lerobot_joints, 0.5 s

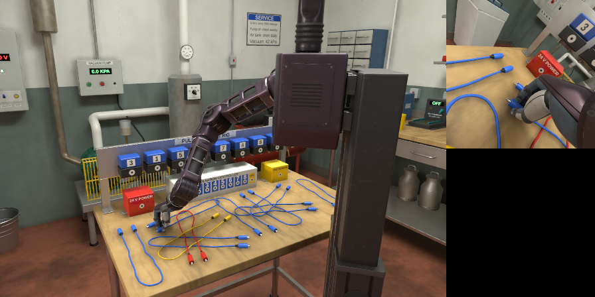R joints 65 12 -128 75 -155 65 -43, 499 -67 833, 8 2 -100, 89 -46 6, 9, tips 13 27 105, 17 48 106, 3 49 105, -11 44 103, -24 44 92. Torso joints 834. Base. Camera 40 840 1414, 24 -93 -28, -97 -26 0
{"j1.pos": 64.6, "j2.pos": 12.2, "j3.pos": -128.4, "j4.pos": 75.5, "j5.pos": -155.0, "j6.pos": 64.6, "j7.pos": -43.4, "grip.pos": 12, "thumb_x.pos": 12.9, "thumb_y.pos": 26.8, "thumb_z.pos": 104.6, "index_x.pos": 17.3, "index_y.pos": 48.5, "index_z.pos": 105.9, "middle_x.pos": 3.2, "middle_y.pos": 48.9, "middle_z.pos": 104.9, "ring_x.pos": -10.7, "ring_y.pos": 44.3, "ring_z.pos": 103.0, "little_x.pos": -23.6, "little_y.pos": 43.9, "little_z.pos": 92.0, "t1.pos": 834.3, "forward.pos": 0.0, "left.pos": 0.0, "turn_left.pos": 0.0}

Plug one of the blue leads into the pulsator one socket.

{"j1.pos": 66.8, "j2.pos": 13.5, "j3.pos": -127.1, "j4.pos": 78.8, "j5.pos": -151.7, "j6.pos": 67.1, "j7.pos": -43.6, "grip.pos": 0, "thumb_x.pos": 14.6, "thumb_y.pos": 47.1, "thumb_z.pos": 97.1, "index_x.pos": 17.1, "index_y.pos": 35.8, "index_z.pos": 101.0, "middle_x.pos": 3.3, "middle_y.pos": 44.7, "middle_z.pos": 103.4, "ring_x.pos": -9.7, "ring_y.pos": 40.3, "ring_z.pos": 101.0, "little_x.pos": -23.5, "little_y.pos": 43.8, "little_z.pos": 92.0, "t1.pos": 834.3, "forward.pos": 0.1, "left.pos": 0.0, "turn_left.pos": 0.0}
